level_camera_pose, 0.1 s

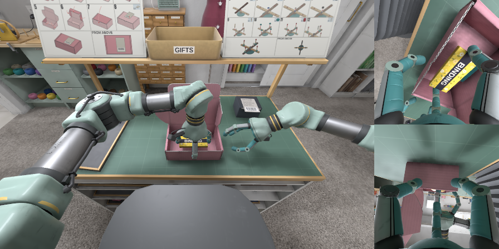R 183 461 361, -79 61 7, -32 -31 -90, 66, tips 0 -41 146, 36 21 147, -35 20 147. L 25 470 318, 0 100 -6, -88 2 48, 106, tips 0 74 147, 30 -17 145, -63 -39 146. Base. Head 0 46. Camera 545, 0 72 69, 100 0 0
R546615340421561507468469410066t500500500i500500500m500500500 L506618330500600494412502548106t500500500i500500500m500500500 B500500500 E500500

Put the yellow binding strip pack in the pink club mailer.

Ri500500499m500500499 L506627330500600495412503548090t500490502i500499500m511513503
